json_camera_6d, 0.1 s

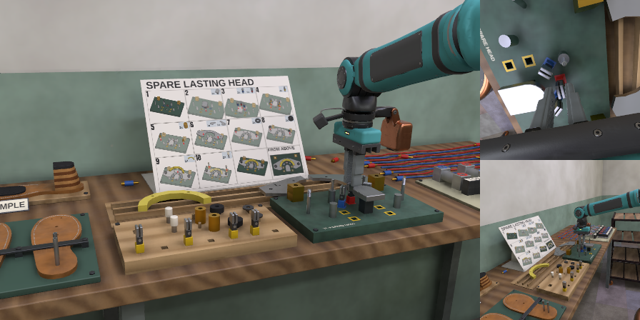R 249 42 1037, -2 96 28, -36 -26 89, 17. Base. Camera 379, 2 -96 -28
{"arm": {"position": [0.249, 0.042, 1.037], "rotation": [-0.931, 0.084, -0.355, -0.364, -0.263, 0.893], "gripper": 0.017}, "base": [0.000, 0.000, 0.000]}

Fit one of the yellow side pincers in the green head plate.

{"arm": {"position": [0.223, 0.021, 1.010], "rotation": [-0.847, 0.132, -0.516, -0.532, -0.241, 0.812], "gripper": 0.017}, "base": [0.000, 0.000, 0.000]}
